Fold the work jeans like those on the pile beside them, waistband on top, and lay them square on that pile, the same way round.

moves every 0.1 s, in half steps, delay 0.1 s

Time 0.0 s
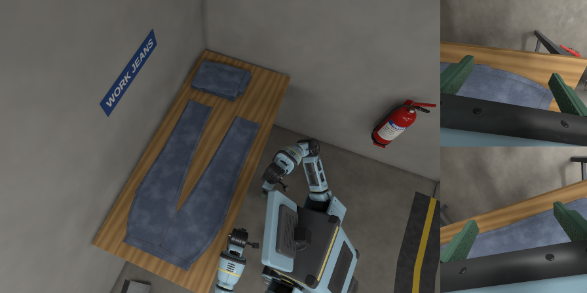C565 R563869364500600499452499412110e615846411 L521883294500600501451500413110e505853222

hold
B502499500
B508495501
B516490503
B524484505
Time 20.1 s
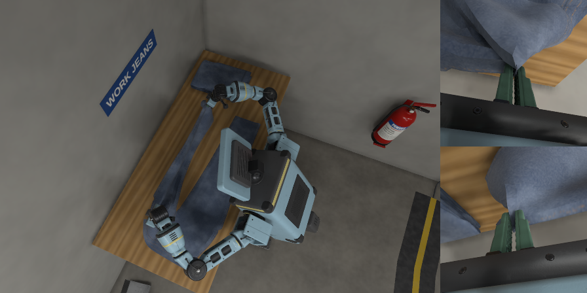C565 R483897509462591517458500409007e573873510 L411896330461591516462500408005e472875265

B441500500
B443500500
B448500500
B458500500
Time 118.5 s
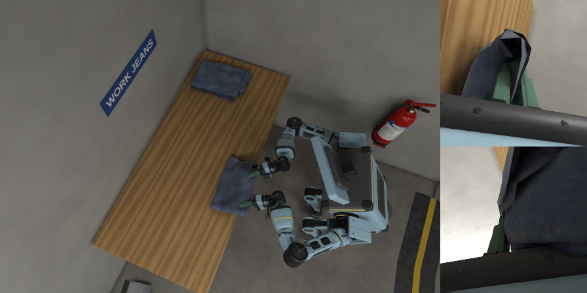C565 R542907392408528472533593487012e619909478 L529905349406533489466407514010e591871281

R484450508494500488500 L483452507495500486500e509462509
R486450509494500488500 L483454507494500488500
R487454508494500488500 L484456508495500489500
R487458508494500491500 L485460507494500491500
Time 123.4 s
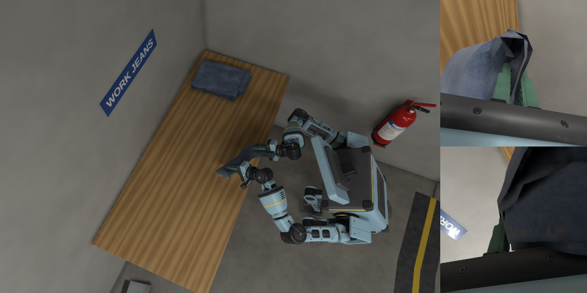C565 R548864417414544526528584453012e615871470 L512862390423550539471418548010e588860304

R526496504500516500500e505476494 L508498526502516501500
R525498503500516500500e504474491 L510500524500514503500
R523498502502514501500e504476491 L509498521499512502500
R522498501502512501500e506476495 L510498520500512500500
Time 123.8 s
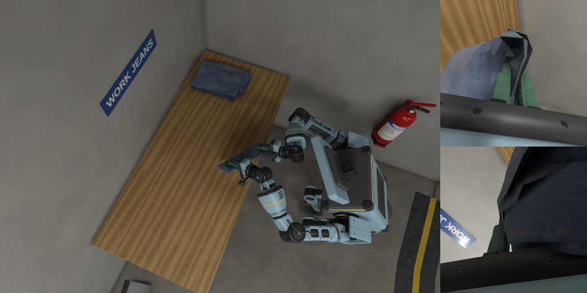C565 R553864418417544536523584450012e616866469 L514862395428550548477417551010e587861306

R519498501500510500500e505480494 L509500519500512500500
R512496501499508502500 L506498509
R506498502500504500500
hold
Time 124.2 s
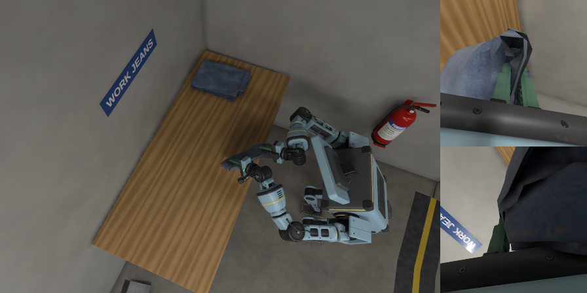C565 R556864418420543542519584449012e617862467 L515862399432550553481418553010e587862307

hold
hold
hold
hold
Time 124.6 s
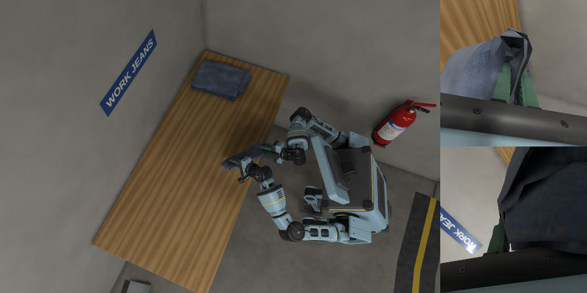C565 R556864418420544542519584449012e617862467 L516862399432550553481418553010e587862307

hold
hold
hold
hold
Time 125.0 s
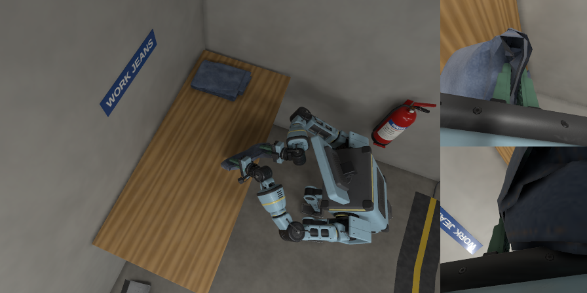C565 R556864418420544542519584449012e617862467 L516862399432550553481418553010e587862307

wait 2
B501500499
B506498496
B513495490
R499500502 B522492484
